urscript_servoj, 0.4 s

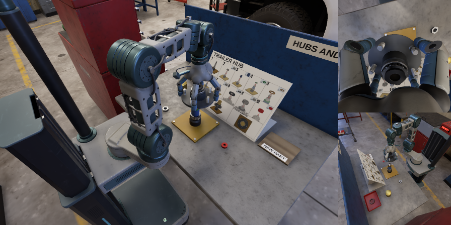R joints 69 -85 -6 110 1 77 -22, 403 -76 236, 0 -1 -100, 80 60 -1, 130, tips 0 -74 158, 75 0 158, 0 75 158, -74 0 158. Torso joints 554. Base. Camera -17 -520 742, 37 61 -70, 81 -58 -8
servoj([1.1982, -1.4818, -0.1131, 1.9219, 0.0249, 1.3360, -0.3823])
rq_move(49)
set_thumb([0.000, -0.074, 0.158])
set_index([0.075, 0.000, 0.158])
set_middle([0.000, 0.075, 0.158])
set_ring([-0.074, 0.000, 0.158])
set_torso([0.554])
set_base([0.000, 0.000, 0.0000])

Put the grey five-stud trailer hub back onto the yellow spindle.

servoj([1.1087, -1.4739, -0.0447, 1.8782, 0.0078, 1.3039, -0.2862])
rq_move(72)
set_thumb([0.000, -0.036, 0.155])
set_index([0.015, 0.000, 0.148])
set_middle([0.000, 0.016, 0.148])
set_ring([-0.016, 0.000, 0.148])
